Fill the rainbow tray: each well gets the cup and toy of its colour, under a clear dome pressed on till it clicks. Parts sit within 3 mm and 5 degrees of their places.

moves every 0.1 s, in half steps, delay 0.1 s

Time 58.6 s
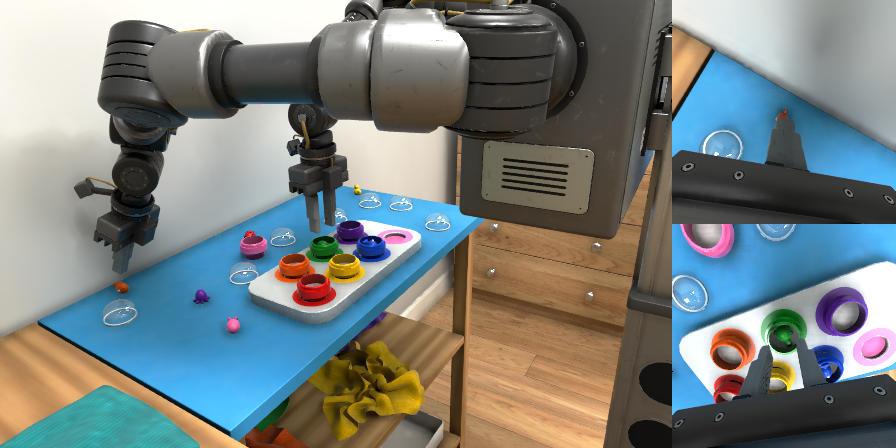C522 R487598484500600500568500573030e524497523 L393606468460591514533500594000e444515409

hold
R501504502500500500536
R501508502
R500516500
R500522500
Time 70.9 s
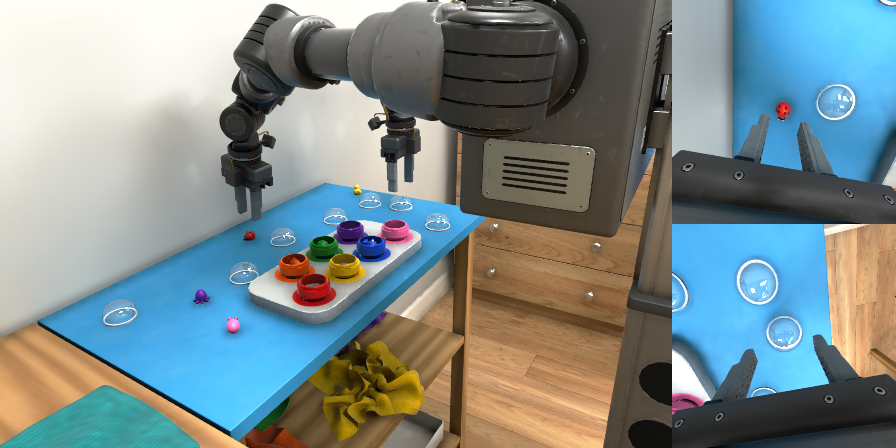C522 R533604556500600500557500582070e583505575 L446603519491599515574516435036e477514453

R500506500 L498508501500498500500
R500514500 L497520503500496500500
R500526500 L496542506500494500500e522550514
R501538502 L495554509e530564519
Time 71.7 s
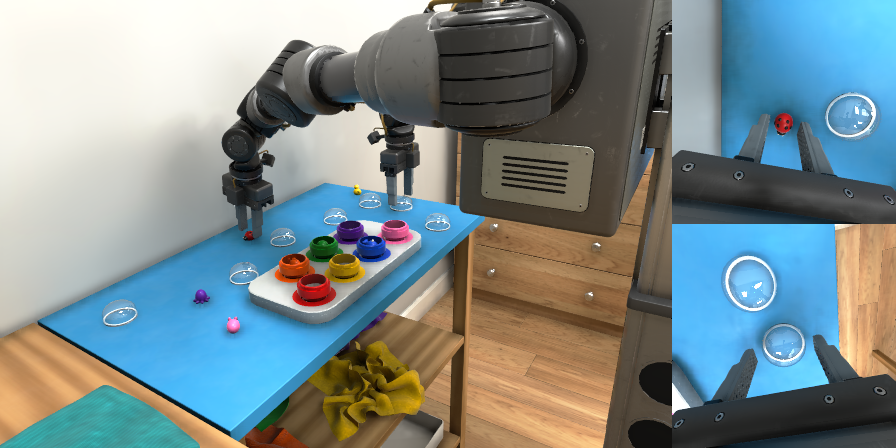C522 R533615557501600500557500582070e580512575 L445614521491599514576516437036e484528457

R500510500 L498502501
R500506500500500500480 L500502500500498500484
hold
hold
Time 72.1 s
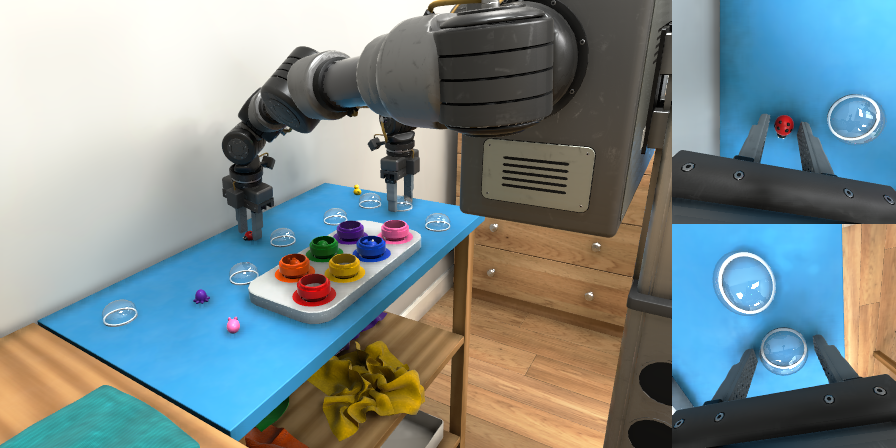C522 R533617557500600500557500582066e580513575 L445615521491599514576516437036e485529457

hold
hold
hold
R499498498 L500496500
R497488493 L501484497
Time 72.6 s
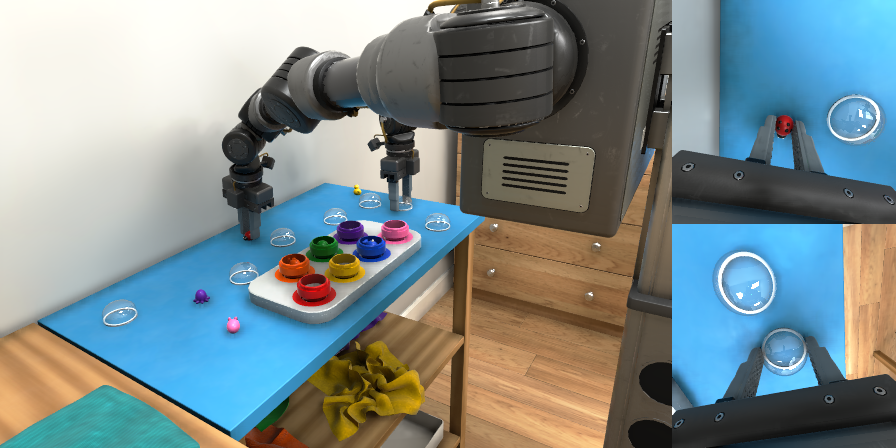C522 R533617556500600500557500582053e580513575 L445615521491599514576516438021e485529457

R492476486 L504472489
R483470471 L516468467500492500500
R471468454 L528466446499484498500
R464468444 L534464433498476496500
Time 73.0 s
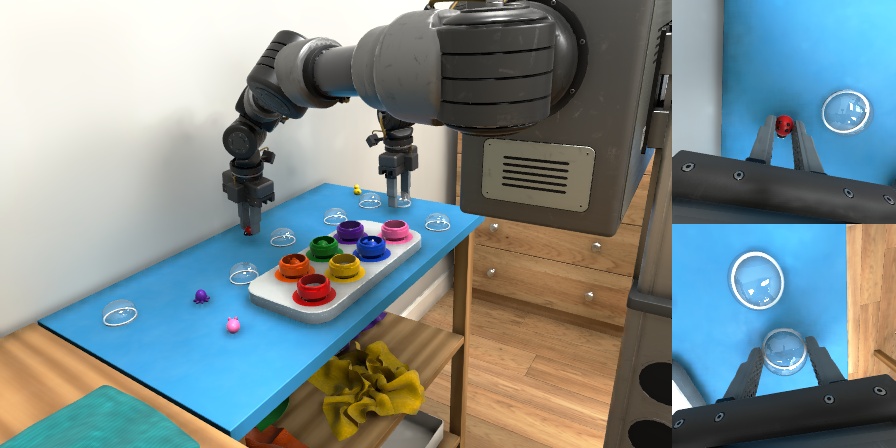C522 R530612552500600500557500582053e576510573 L447610517490599514579516441021e473517450

R454464426 L545464410498454495500
R447462414e425474463 L556466390498434495500
R440462404e413472451 L560466379496422495500
R437464401e412476445 L560472375496418495500e452476432
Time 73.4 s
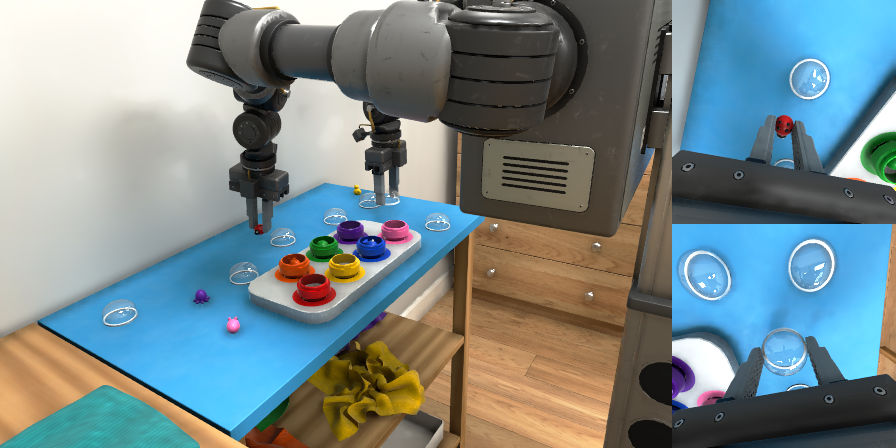C522 R520605537500600500557500582053e561505566 L457602498489599509595514472021e458508434

R439470402e417482441 L561476377497420497500e467466445
R439472402 L565480375495418498500e481448458
R439476402 L566486372496418500500e490448467
R438480400 L563488371495418502500e497454477
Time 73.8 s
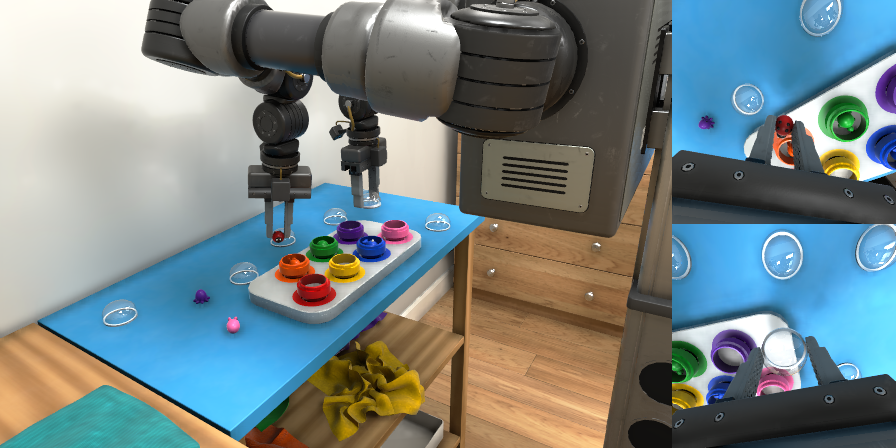C522 R507598516501600500557500582053e543502552 L470597472487599501595512529021e453499424

R444488409 L556494383495422502500e498474486
R450494422 L549500397495424504500e503478497
R465500446 L536504427495442504500e510478509
R479502468 L524504455496464502500e510482509
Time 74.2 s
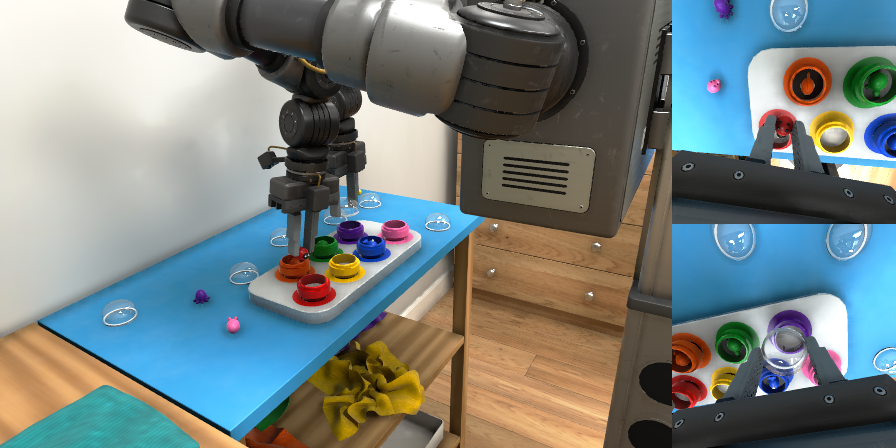C522 R496596498501600500557499582053e532502538 L480596450485599493567515573021e453493422

R492502486 L513502479498482501500
L505502491
L501502497497498499500
hold
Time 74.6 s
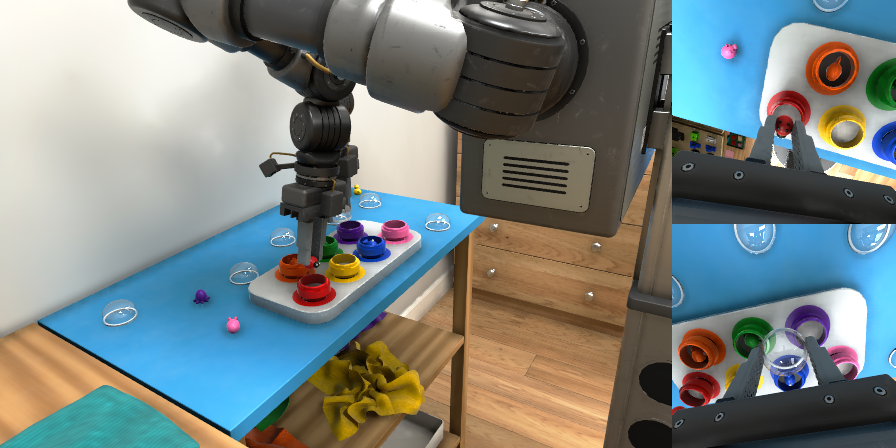C522 R494596495501600500557500582053e530502537 L482596446485599491558516580021e454492422

hold
R500498500 L502512499
L502524499
L502532499
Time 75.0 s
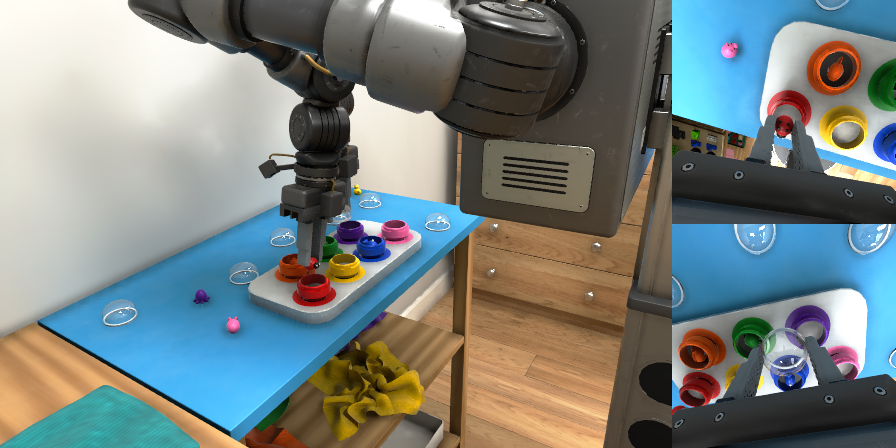C522 R494596495500600500557500582053e530502537 L483598446486598490558517580021e453495423

L500530500
L500520500
L500508500
hold
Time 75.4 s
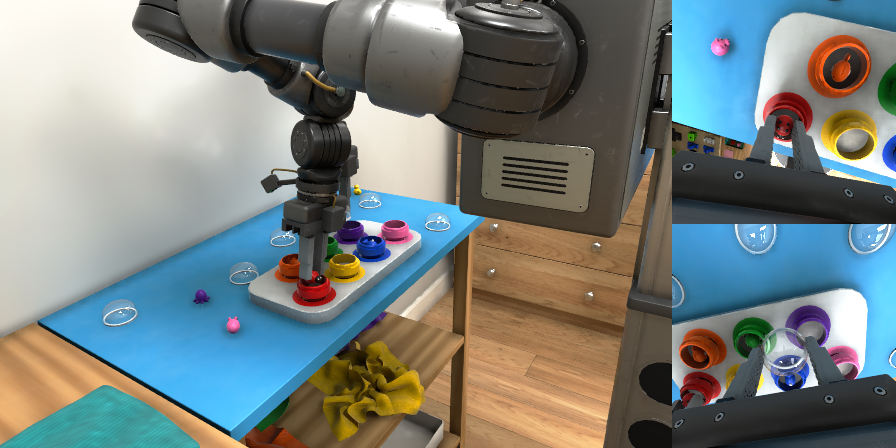C522 R494596495500600500557500582053e530502537 L482603446486598490558517580021e453499424

L500500500500500500506
L500500500
hold
hold
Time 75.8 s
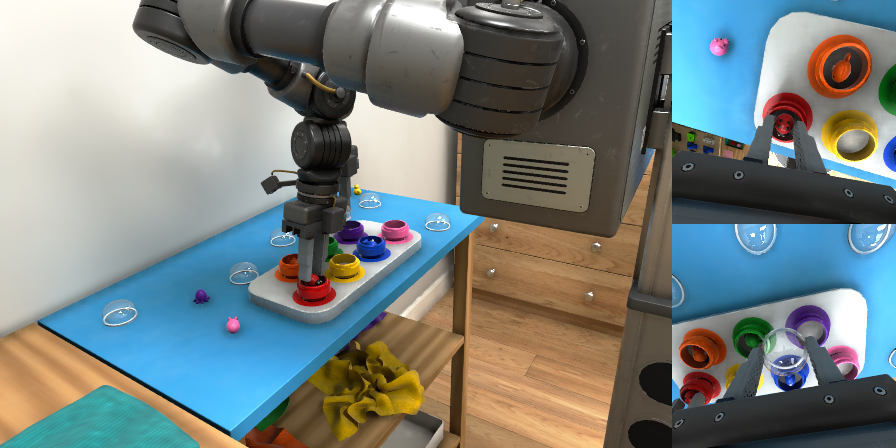C522 R494596495500600500557500582053e530502537 L482603446486598490558517580027e453499424

L500498500
R500500500 L500488500
L500478500500500500503
L502474499
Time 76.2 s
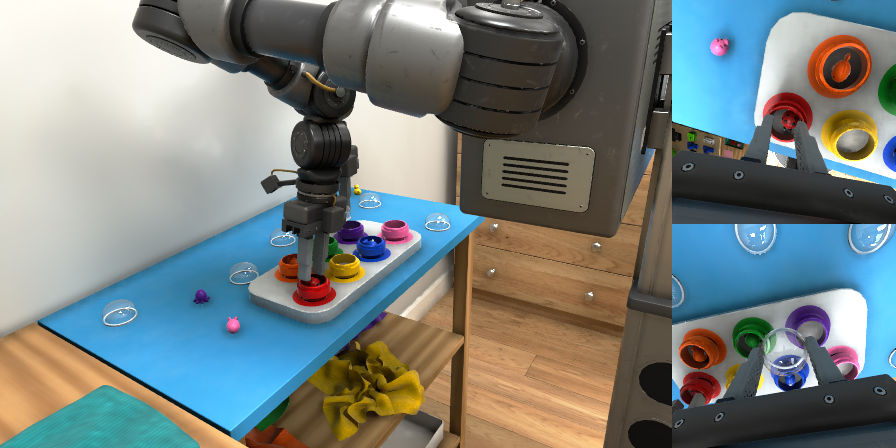C522 R494596495500600500557500582053e530502537 L482602446486598490558517580031e453497424

L500476500
L500486500
hold
hold
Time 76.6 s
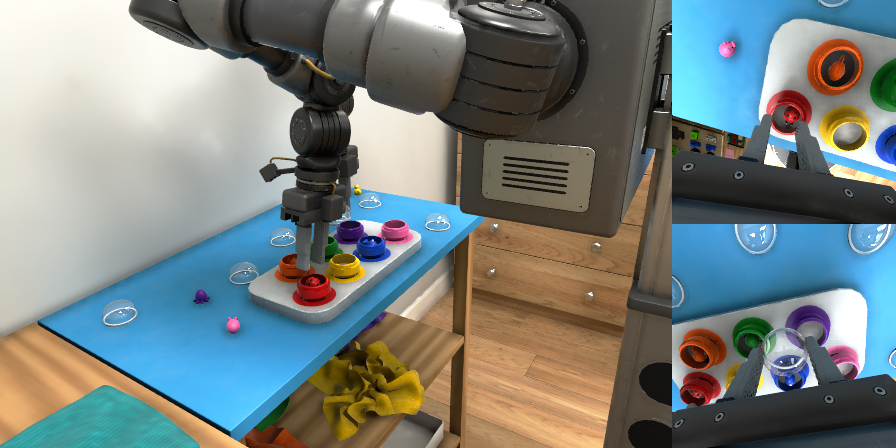C522 R494596495500600500557500582053e530502537 L483598446486598490558516580030e453494423

L501508502506500493470
L502516504511500484500
L502524504515500480500
L502526504514500483500
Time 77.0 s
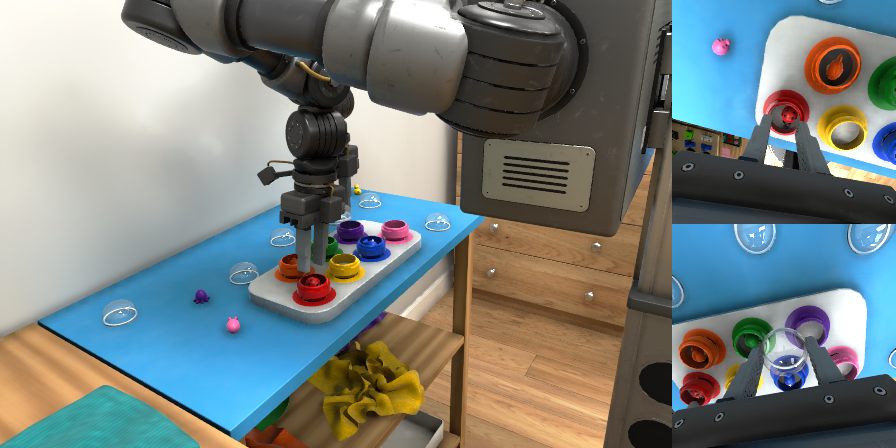C522 R494596495500600500557500582053e530502537 L483600446493600494559509581022e449498415

L502522504509500490500
L503516503
L503510501501500497500
L501506502
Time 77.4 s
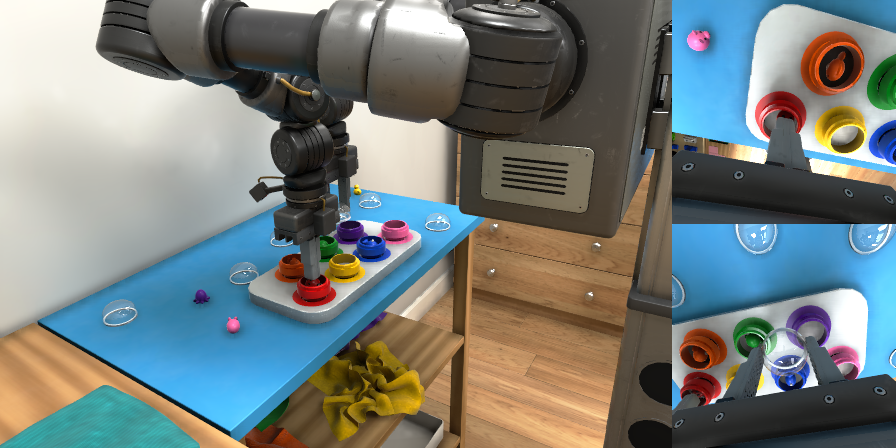C522 R494596495500600500557500582053e530502537 L483604447499600500559501581000e446502412

hold
L499502498
hold
L500502496
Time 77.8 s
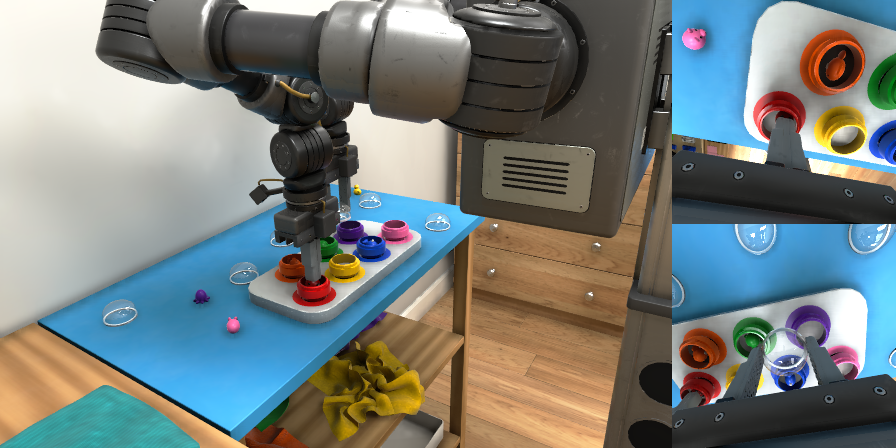C522 R494596495500600500557500582053e530502537 L483605447500600500559500581000e446503411

L499502494
L499502492
L499502492
L499502494
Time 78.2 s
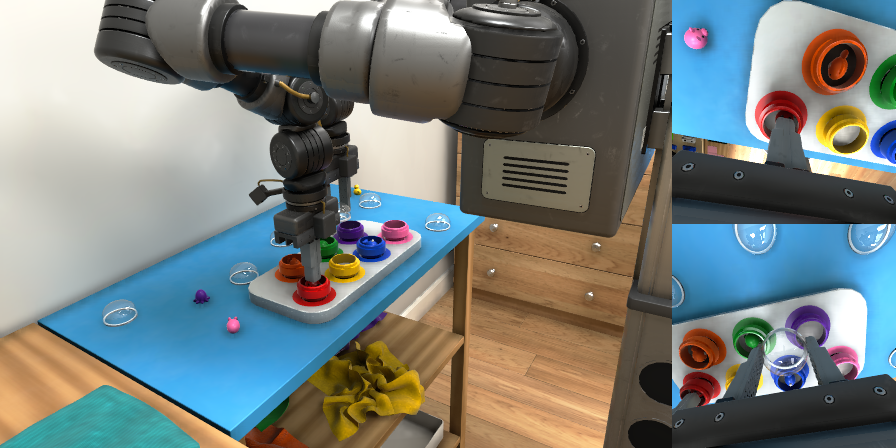C522 R494596495500600500557500582053e530502537 L483605446500600500559499581000e446503410

L500502496
hold
L501498497
L501492497498500501530
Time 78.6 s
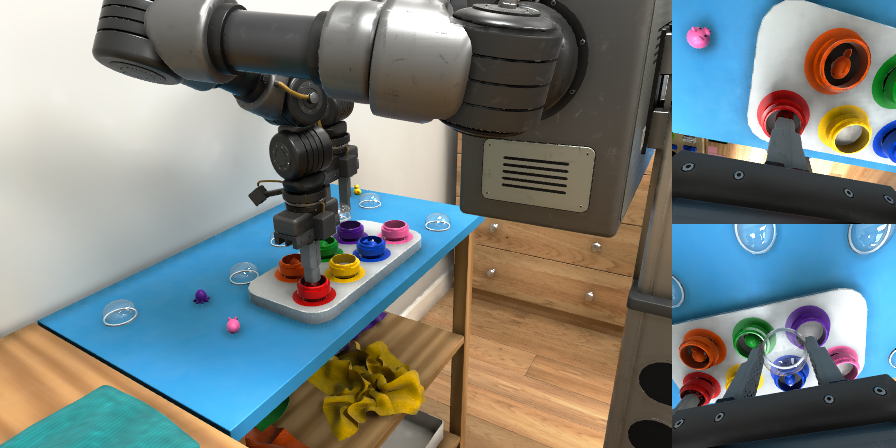C522 R494596495500600500557500582053e530502537 L483604445500600500559500581000e445503410

L499482498
L500474500
L500472500e505470498
L500474500
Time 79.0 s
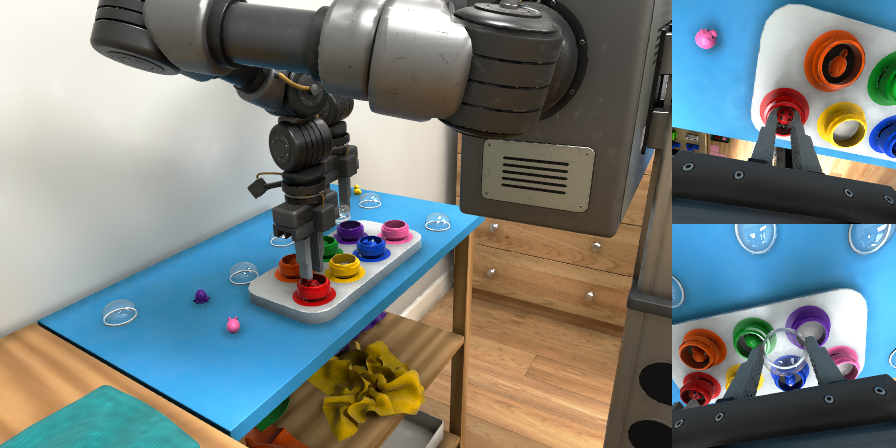C522 R494596495500600500557500582053e530502537 L483600445500600500559500581030e446498409

L500484500
hold
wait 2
L502500499
R499498498 L491496495500508500494
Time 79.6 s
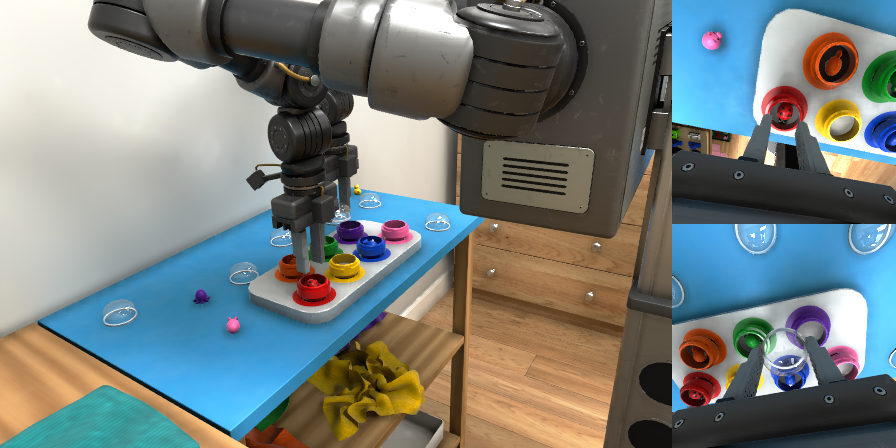C522 R494596495500600500557500582053e530502537 L483598445500600500559500581030e446496409

R497496493 L475490489500520500500
R489494481 L443494475502542499500
R481494467 L405506459502566499500
R473498459 L386520450500578500500e477512403
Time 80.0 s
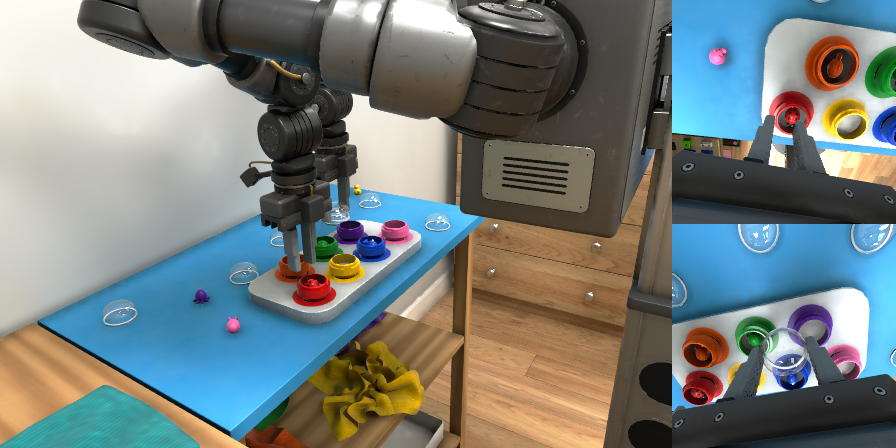C522 R492595493500600500557500582053e528502533 L475597442500600500575500566024e443496397

R473502459501500502500 L388532449500582500500e483516413
R482506469 L410532461501572502500e486532430
R489506481 L438524475501550502500e491534449
R493502490 L468512486501528502500
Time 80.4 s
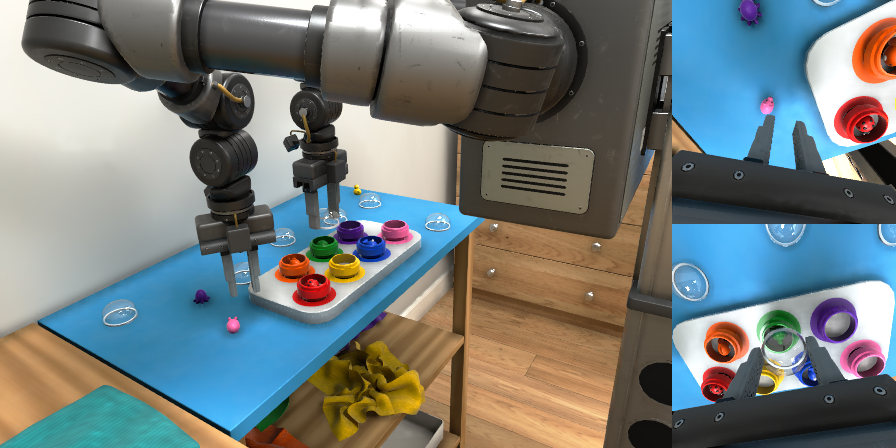C522 R488596485500600500557500582053e524503527 L454603432500600500598500519024e440502382

L487504495
hold
hold
hold
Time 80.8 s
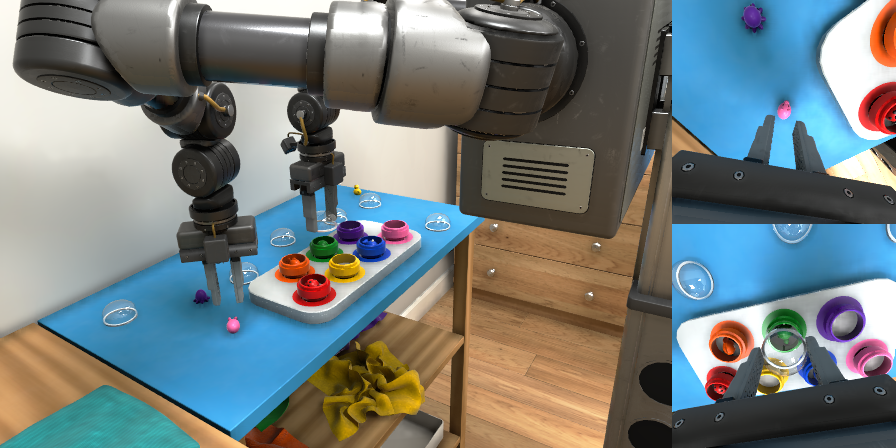C522 R487596484500600500557500582053e524503526 L451604431500600500599500511024e440502380

R500508500 L502518499
R500516500 L502534499
R500528500 L500542500
R499536503 L501540502
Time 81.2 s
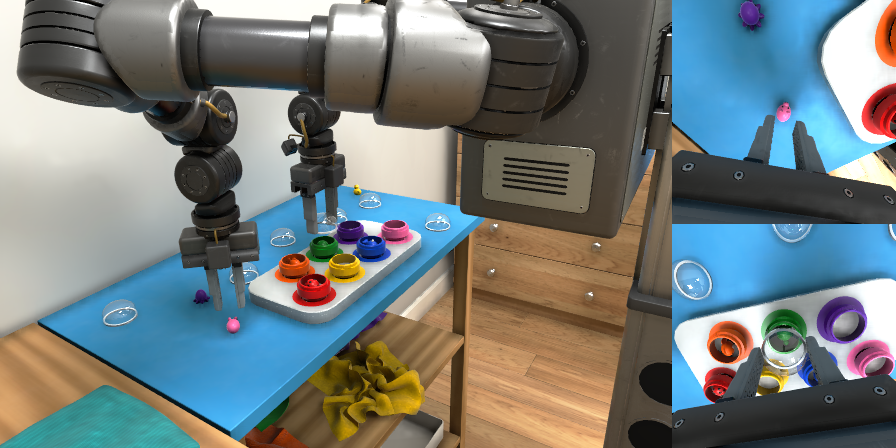C522 R487598484500600500557500582053e524505526 L451608431500600500599500511024e439506382

R501532502 L501526502
R500522500 L502512499
R500510500
R502506499500500500510 L502500499500500500476
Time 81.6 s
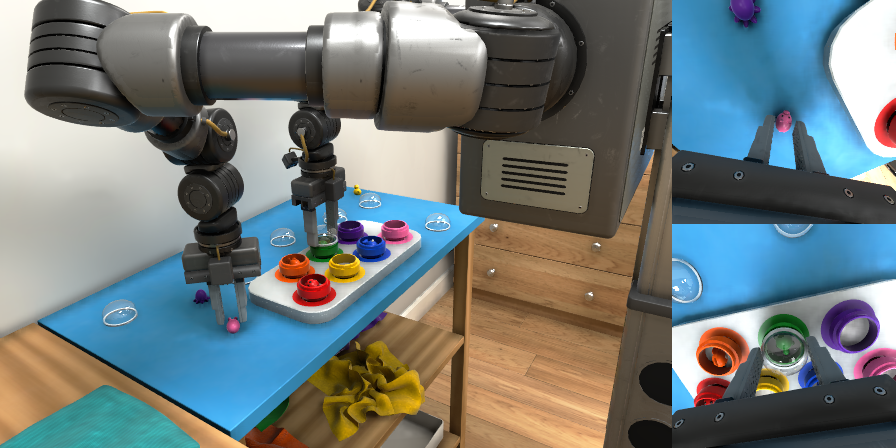C522 R487604485500600500557500582054e523509526 L451613431500600500599500511024e439509382

R502502499500500500507 L500500500
R500502500
hold
R500496500
